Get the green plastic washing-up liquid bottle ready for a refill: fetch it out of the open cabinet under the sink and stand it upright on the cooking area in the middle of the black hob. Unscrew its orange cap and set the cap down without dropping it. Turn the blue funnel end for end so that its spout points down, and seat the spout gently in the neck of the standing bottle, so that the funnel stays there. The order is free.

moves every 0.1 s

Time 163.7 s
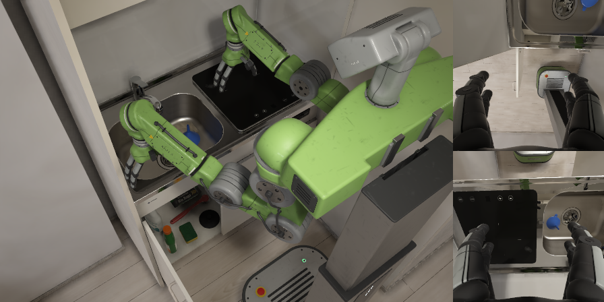C553 R507768535500600500418500443126t518426647i518574647m482574647r482426647e563722484 L441769435500600500582500557126t518574647i518426647m482426647r482574647e503734398

R502499499 L501499499
R502500498 L502501500501500500500
R502500497500501501500 L503505501503500499500t500499500i500501500m500501500r500499500
R503501494501502502500t500506500i500494500m500494500r500506500 L503511501507499499500t500494500i500506500m500506500r500494500
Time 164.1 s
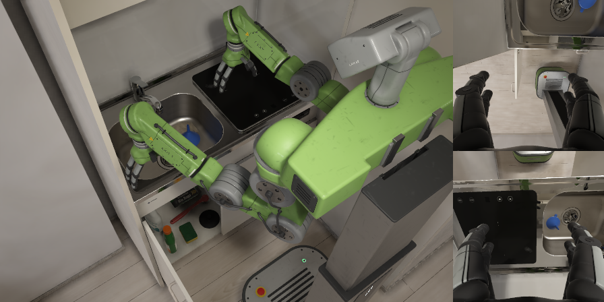C553 R507769534499600500417499444126t518426647i518574647m482574647r482426647e563722483 L441771436501600503582497557126t518573647i518427647m482427647r482573647e503735398

R505502491502502502500t500512500i500489500m500489500r500511500 L504518501511499498500t500488500i500512500m500512500r500488500
R507503487501503503500t500511500i500489500m500489500r500511500 L504523500515500498500t500489500i500512500m500512500r500488500
R508503485501504504500t500509499i500489499m500489499r500511499 L503526499517500499500t500491500i500511500m500511500r500489500
R509504483501505504500t500506500i500489500m500489500r500511500 L500528496518500500500t500494500i500511500m500511500r500489500
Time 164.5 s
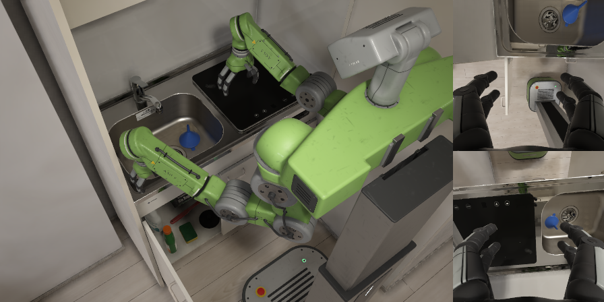C553 R509770529494600503415496448103t518440647i518559647m482559647r482441647e568729478 L442781436503597526581483555103t518560647i518441647m482441647r482559647e506746393

R509504480501506504500t500505500i500489500m500489500r500511500 L498529493519501501500t500495500i500511500m500511500r500489500
R509505478501506504500t500506500i500488500m500488500r500512500 L497530490519502502500t500495500i500511500m500511500r500489500
R510505476500507504500t500507500i500489500m500489500r500511500 L497531488519504502500t500493500i500509500m500509500r500491500
R511504475499508504500t500508500i500489500m500489500r500511500 L497531486518505503500t500492500i500504500m500504500r500496500
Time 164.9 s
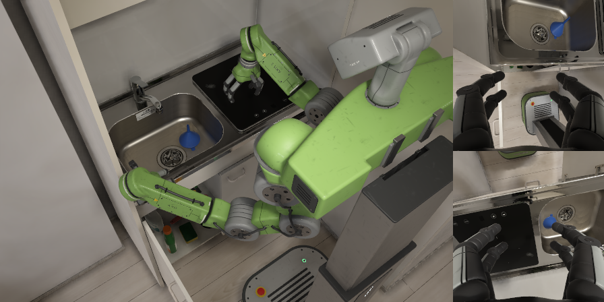C553 R513772519487599505410491457081t518448647i518545647m482545647r482455647e575737470 L440795433503585552584470545083t518552647i518454647m482454647r482546647e512758386

R511504475499508503500t500508500i500488500m500488500r500512500 L499531486518505504500t500491500i500503500m500503500r500496500
R511503476499508503500t500508500i500488500m500488500r500512500 L501529488518504504500t500499500i500506500m500506500r500494500
R511503477499508503500t500509500i500495500m500495500r500505500 L503527491517504505500t500489500i500524497m500524497r500476497
R511502477499507502500t500509500i500495500m500495500r500505500 L505526494516503507500t500499500i500501500m500501500r500500499
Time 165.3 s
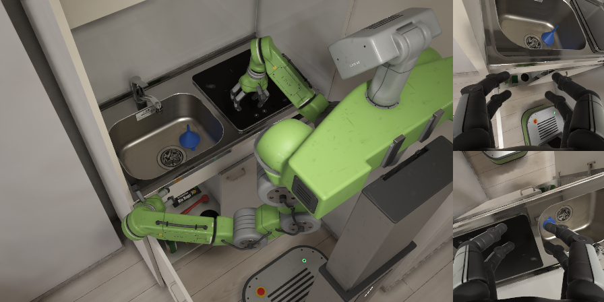C553 R517774509483598506406486469060t518458647i518535647m482535647r482465647e582744462 L441807429502569572589466530061t518543647i518467646m482467646r482533646e516765382

R511502478499507501500t500511500 L507525496517502508500t500492499i500505499m500505499r500495499
R512501478499507501500t500504500i500491499m500491499r500509499 L508523498516501509500t500502500i500488501m500488501r500512501
R512500479499507501500t500514497i500477494m500477494r500523494 L509522500515500511500t500501500
R512500480499507501500t500501500i500499500m500499500r500501500 L512521502515498512500t500503500
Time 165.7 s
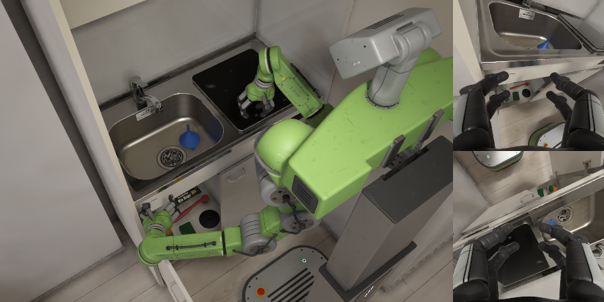C553 R522774499482598508404484479034t518471646i518520644m482520644r482480644e588748455 L443817429494549587594473522069t518543647i518458647m482458647r482542647e521770381

R512499480500507500500t500501500i500507501m500507501r500493501 L514521504514496512500
R513498480500506500500 L515520505512495513500
R514498480500506500500 L517520505511493513500
R514497481501507500500e517498486 L521521503509491513500
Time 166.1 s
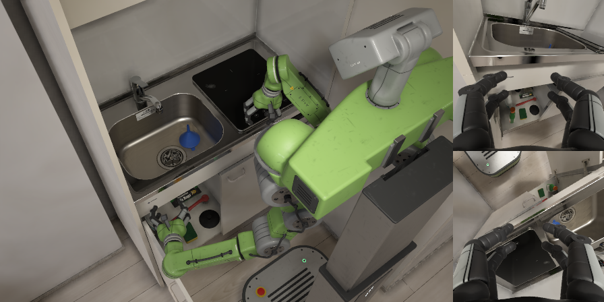C553 R528773491482598510402483489047t518468646i518531646m482531646r482469646e595750449 L450826431479530593596487526072t518544647i518456647m482456647r482544647e531774382

R514496481501507500500e516497487 L523521502506489513500e518504502
R514495482500506500500 L523519501504488512500e530501504
R513495485500506500500 L523517500502488511500e531502504
R511496488500505500500 L520514499501491508500e525501503
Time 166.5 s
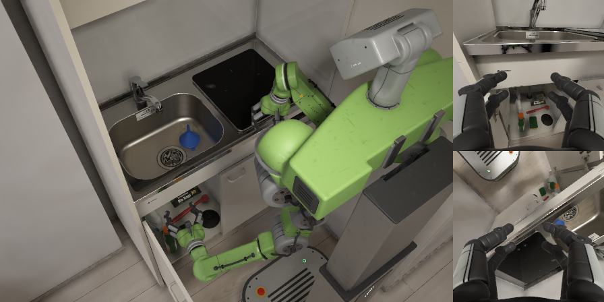C553 R533771484482598513402482498047t518468646i518532646m482532646r482468646e602750444 L459834431459520589591501541072t518544647i518456647m482456647r482544647e544775384

R507497492500503500500 L513508499500494505500e515499502
R503499496 L507505499500496503500e509499501
Le503500500
L501500500
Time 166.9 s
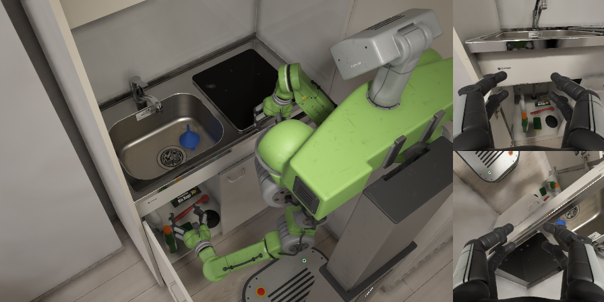C553 R534771482483598513402482500047t518468646i518532646m482532646r482468646e603750443 L461836431454518587589505546072t518544647i518456647m482456647r482544647e548775384

hold
hold
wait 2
R502499499
L501499500
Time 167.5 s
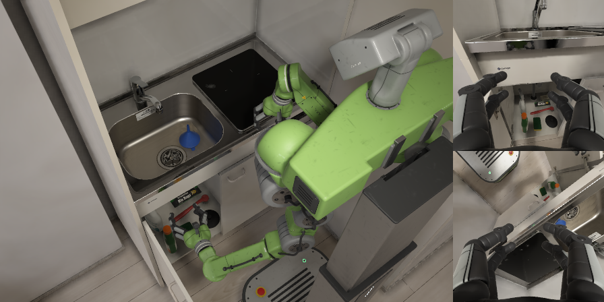C553 R535771482483598513402483500047t518468646i518532646m482532646r482468646e603749443 L461836431454519587589504546072t518544647i518456647m482456647r482544647e548775384

R501500499
hold
hold
hold
R501501499 L500501499
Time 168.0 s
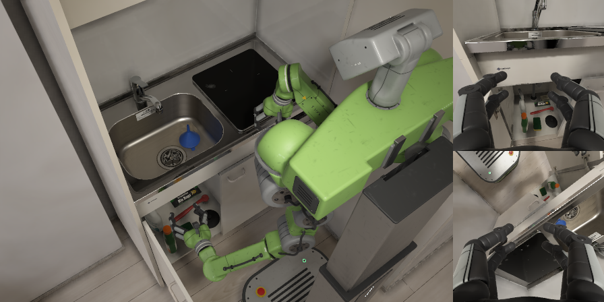C553 R535771482483598513402483500047t518468646i518532646m482532646r482468646e604749443 L461836431454519587589504546072t518544647i518456647m482456647r482544647e548775384

R501504499e501504499 L500504499e500506500
R500508500e500508500 L501508500e500509500
R500511500e500511500 L501511500e501513500
R501514500e500514500 L501514500e501516500
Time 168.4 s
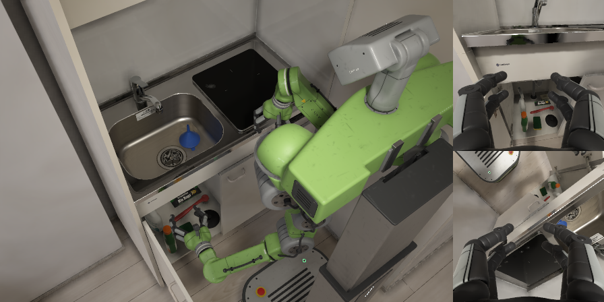C553 R535775482483598513402483500047t518468646i518532646m482532646r482468646e604753443 L461840431454519587589504546072t518544647i518456647m482456647r482544647e548778384

R501518499e500518500 L500517500e500519500
R501519499e500520500 L500519500e500521500
R500522500e500523500 L500523499e500524500
R500525500e500525500 L501525499e499524500
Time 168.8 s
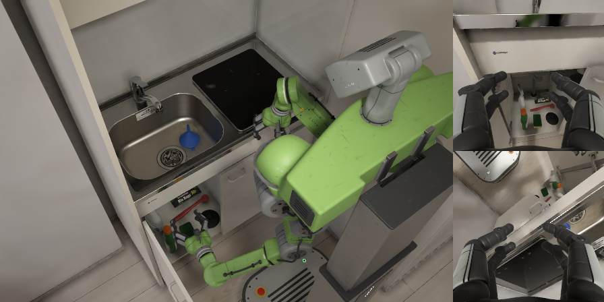C553 R535785482483598513402483500047t518468646i518532646m482532646r482468646e604762443 L461850431454519587589504546072t518544647i518456647m482456647r482544647e548787384

R501528499e501527499 L500527500e496523500
R501527499e501527499 L500527500e496523499
R500523500e500523500 L501523500e500523500
R500521500e500522500 L501521499e501523500
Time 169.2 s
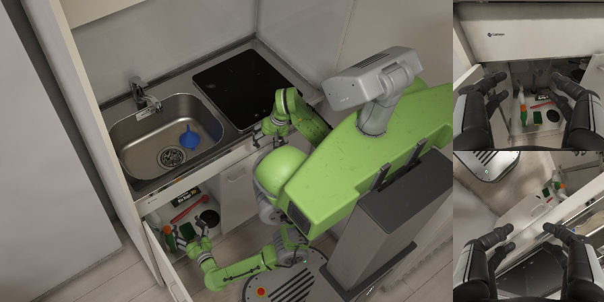C553 R534796482483598513402483500047t518468646i518532646m482532646r482468646e604773443 L461861431454518587589504546072t518544647i518456647m482456647r482544647e547798384

R501521500e500522500 L501521499e501523500
R501523500e500523500 L500522500e499523500
R501523499e500523500 L500522500e499522500
R501522499e500523500 L500522500e499522500
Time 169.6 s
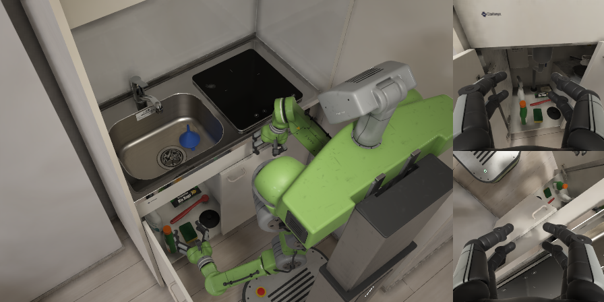C553 R535806482483598513402483500047t518468646i518532646m482532646r482468646e604783443 L461871431454518587589504546072t518544647i518456647m482456647r482544647e547808384

R500520500e500521500 L500520500e501522500
R500520500e500521500 L500520500e501522500
R501522500e500522500 L501522499e500522500
R501523499e501523500 L501523499e499522500
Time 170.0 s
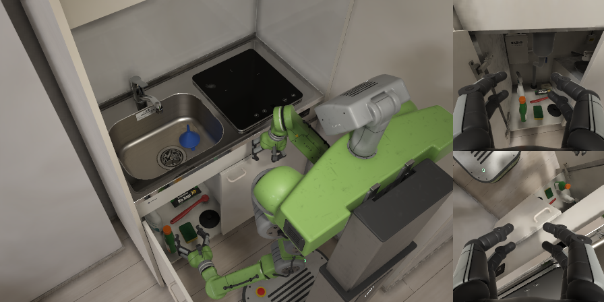C553 R535816482483598513402483500047t518468646i518532646m482532646r482468646e604793443 L461881431454519587589504546072t518544647i518456647m482456647r482544647e547817384

R501521499e500522500 L500521500e500522500
R500521500e500522500 L500521500e500522500
R500520500e500521500 L501520500e501522500
R501521500e500521500 L501521500e500522500
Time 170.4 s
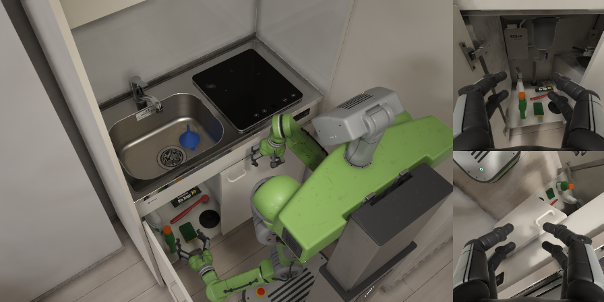C553 R535825482483598513402483500047t518468646i518532646m482532646r482468646e604802443 L461890431454518587589504546072t518544647i518456647m482456647r482544647e547827384

R501521499e500521500 L500520500e500521500
R500521499e500522500 L500521499e499521500
R500520500e500521500 L500520499e500521500
R501520500e500521500 L500520500e500522500
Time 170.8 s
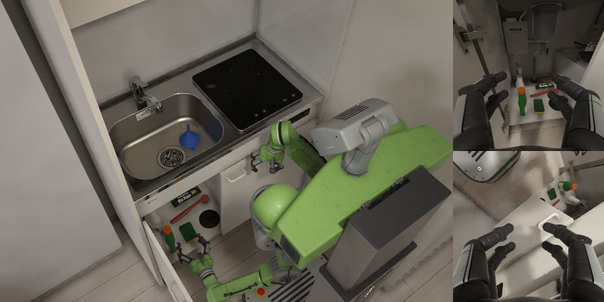C553 R535835482483598513402483500047t518468646i518532646m482532646r482468646e604812443 L461900431454518587589504546072t518544647i518456647m482456647r482544647e547836384

R501521500e500521500 L501521500e500522500
R500522499e500522500 L501521500e500522500
R500521499e500521500 L500521500e500522500
R501522500e500522500 L500522500e499522500
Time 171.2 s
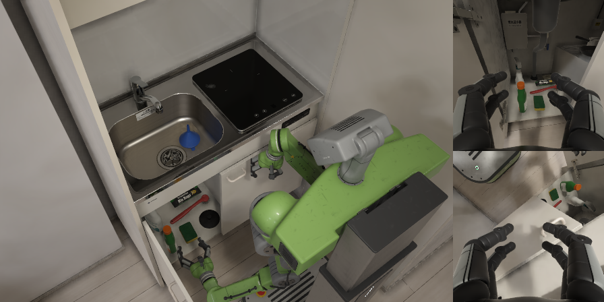C553 R535844482483598513402483500047t518468646i518532646m482532646r482468646e604821443 L461909431454518587589504546072t518544647i518456647m482456647r482544647e547846384

R501521500e500522500 L500521500e500522500
R500521500e500521500 L500520500e500522500
R500521500e500521500 L501521499e500522500
R501522500e500522500 L501522499e500522500
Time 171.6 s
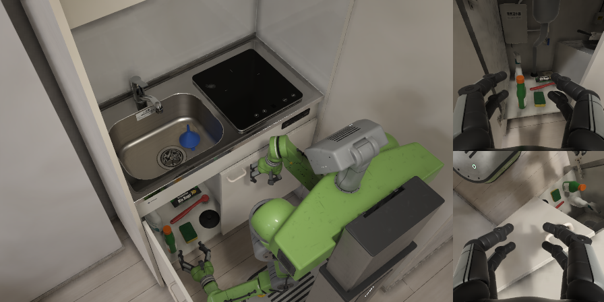C553 R535854482483598513402483500047t518468646i518532646m482532646r482468646e604831443 L461919431454518587589504546072t518544647i518456647m482456647r482544647e547856384

R501521500e500522500 L500522500e500522500
R501521499e500522500 L500521500e500522500
R500521499e500521500 L500520500e500521500
R500520499e500520500 L501519500e501521500
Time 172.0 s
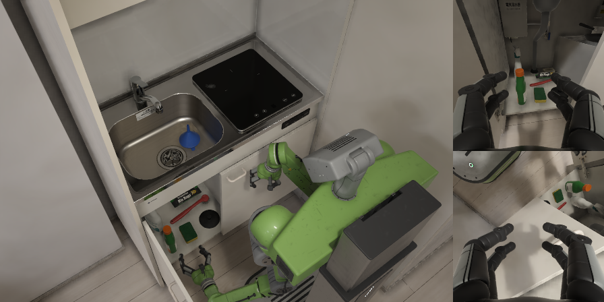C553 R535864482483598513402483500047t518468646i518532646m482532646r482468646e604841443 L461928431454518587589504546072t518544647i518456647m482456647r482544647e547865384

R500517500e500519500 L501518500e502520500
R501515500e499517500 L500515500e503519500
R501512500e500513500 L500512500e502515500
R500508500e500509500 L501508500e501510500
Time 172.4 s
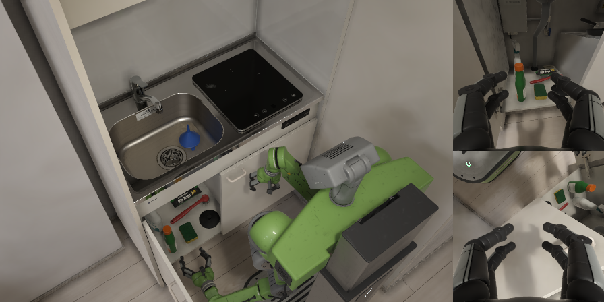C553 R535870482483598513402483500047t518468646i518532646m482532646r482468646e604848443 L461935431454519587589505546072t518544647i518456647m482456647r482544647e548873384

R500505500 L501505499e500506500
hold
L500501500
hold
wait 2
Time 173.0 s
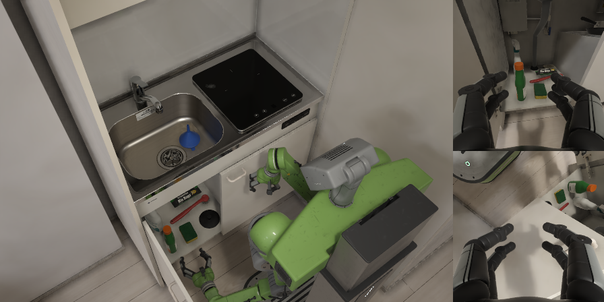C553 R535871482483598513402483500047t518468646i518532646m482532646r482468646e604849443 L461935431454519587589504546072t518544647i518456647m482456647r482544647e548875384

R501502499 L500502500
R501507499e500507500 L500507500e499507500
R500514500e500514500 L501514500e500515500
R500520500e500520500 L500520500e499519500
